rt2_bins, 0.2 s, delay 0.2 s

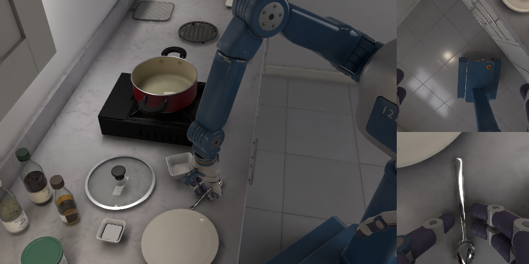R 506 -290 16, -1 0 -100, 20 -98 0, 17, tips 0 -18 145, 12 16 146, -12 16 146. L 547 225 445, 0 0 -100, 0 -100 0, 126, tips 0 75 145, 12 -74 147, -12 -74 147. Camera 912 268 935, -40 -59 -70, -83 56 0

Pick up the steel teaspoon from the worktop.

0 129 128 134 128 128 128 213 128 130 128 128 126 128 128 125 128 128 128 128 128 128 128 0 128 128 128 128 128 128 128 128 128
